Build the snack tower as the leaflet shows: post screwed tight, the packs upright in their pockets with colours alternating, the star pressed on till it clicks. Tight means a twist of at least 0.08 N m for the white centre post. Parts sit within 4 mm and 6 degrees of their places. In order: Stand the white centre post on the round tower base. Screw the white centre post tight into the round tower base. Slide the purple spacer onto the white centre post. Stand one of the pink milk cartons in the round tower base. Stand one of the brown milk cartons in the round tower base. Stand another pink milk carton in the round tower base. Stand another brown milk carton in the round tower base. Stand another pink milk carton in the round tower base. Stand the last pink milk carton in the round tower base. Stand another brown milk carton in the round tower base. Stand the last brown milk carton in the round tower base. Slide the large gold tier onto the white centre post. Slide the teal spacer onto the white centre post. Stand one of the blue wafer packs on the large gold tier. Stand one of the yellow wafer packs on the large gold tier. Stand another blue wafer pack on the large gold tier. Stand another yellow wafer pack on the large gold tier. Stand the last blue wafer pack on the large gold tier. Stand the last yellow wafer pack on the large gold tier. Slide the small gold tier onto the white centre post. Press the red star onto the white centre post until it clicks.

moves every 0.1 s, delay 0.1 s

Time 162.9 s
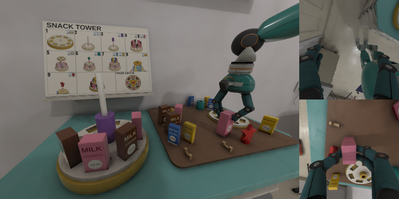C518 R572542333500600499452500588025t500479645i512521646m488521646e624453290 L405488222500600500582500557126t500575645i512426647m488426647e390448151 E465518

R458471504500491500500
R453472505500489500500
R452473505500489500500
R451474505500489500500
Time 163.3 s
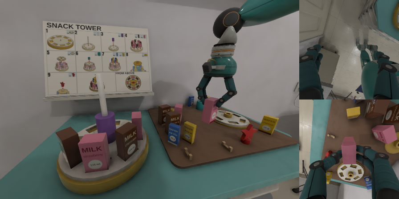C518 R554530335500600500441500580025t500479645i512521646m488521646e618451297 L405489222500600500582500557126t500575645i512426647m488426647e390448151 E465518

R450477504500489500500e463484526
R448482503500489500500
R447486502500488500500
R446489501500488501500
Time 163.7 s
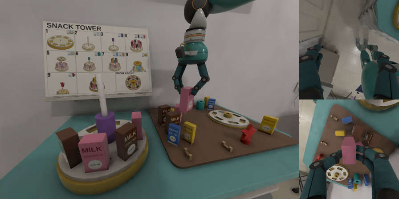C518 R532521336500600500428501569025t500479645i512521646m488521646e602444309 L405489222500600500582500557126t500575645i512426647m488426647e390448151 E465518

R446489501500489501500
R446489501500489500500e451491515
R446490501500488500500e449490511
R446489501500488501500
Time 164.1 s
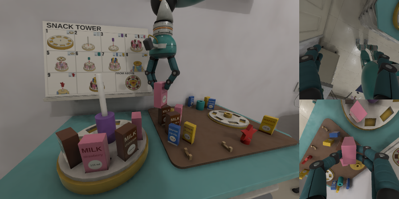C518 R508516337501600499417501555025t500479645i512521646m488521646e581441318 L405489222500600500582500557126t500575645i512426647m488426647e390448151 E465518

R446490501500488501500
R446489501501488501500
R446490500501489500500
R446493498500488500500e448504497
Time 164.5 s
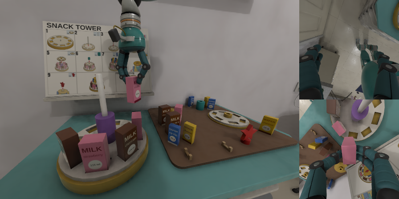C518 R484511337500600500408500539025t500479645i512521646m488521646e558440321 L405489222500600500582500557126t500575645i512426647m488426647e390448151 E465518

R447498494500487501500e449505494
R452509487501486501500e455509493
R456520479501485501500e459515493
R460527476500484500500e462518492
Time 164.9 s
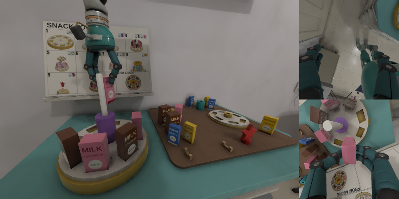C518 R462513333500600499402500520025t500479645i512521646m488521646e536442318 L405489222500600500582500557126t500575645i512426647m488426647e390448151 E465518

R462528474500484500500e464519490
R468530472500484501500e470518491
R476530470500484501500
R488530475500487500500
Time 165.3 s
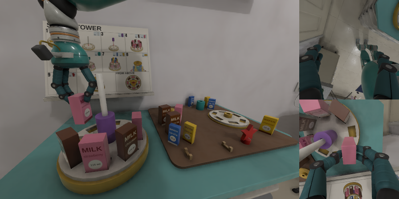C518 R446526321500600499400500495025t500479645i512521646m488521646e520450314 L405489222500600500582500557126t500575645i512426647m488426647e390448151 E465518

R496523482500492501500
R500513491
hold
R500500501500500500500
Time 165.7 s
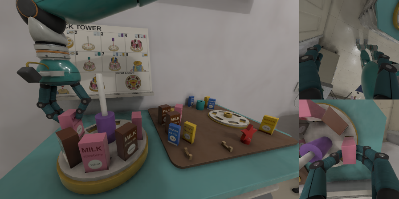C518 R444535314500600499401500485025t500479645i512521646m488521646e516456314 L405488222500600500582500557126t500575645i512426647m488426647e390448151 E465518

hold
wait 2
R500500500
R500503500501499500500
R500505499
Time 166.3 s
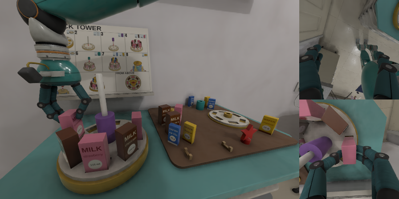C518 R444535314500600499401500485025t500479645i512521646m488521646e516456314 L405488222500600500582500557126t500575645i512426647m488426647e390448151 E465518

R500505499
R500505500
R500506500
R500505500
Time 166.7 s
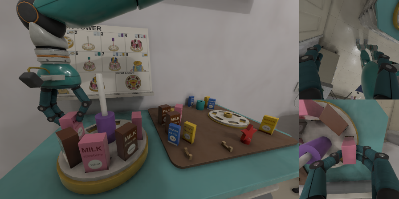C518 R444537314500600500401500484025t500479645i512521646m488521646e516457314 L405488222500600500582500557126t500575645i512426647m488426647e390448151 E465518

R499504500
R500500500
R501499500
hold
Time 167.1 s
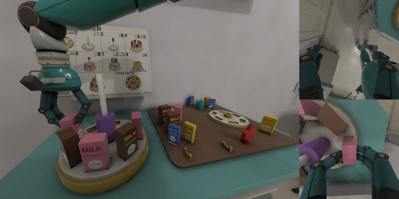C518 R444538314500600500401500484025t500479645i512521646m488521646e516458314 L405489222500600500582500557126t500575645i512426647m488426647e390448152 E465518

hold
hold
hold
R500497500
R500495500
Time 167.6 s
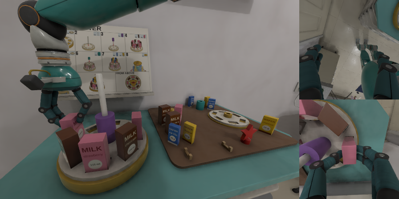C518 R444538314500600500401500484025t500479645i512521646m488521646e516458314 L405488222500600500582500557126t500575645i512426647m488426647e390448151 E465518

R499494500
R499496500501500501500
R499498500
R500499500500500500500
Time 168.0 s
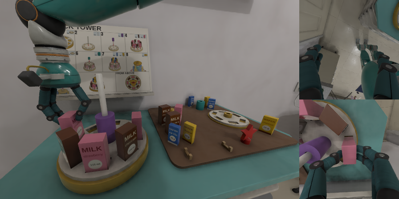C518 R444536314499600501401499484025t500479645i512521646m488521646e516457314 L405488222500600500582500557126t500575645i512426647m488426647e390448151 E465518

hold
hold
hold
R501500500501500502500
R504501499503500507500
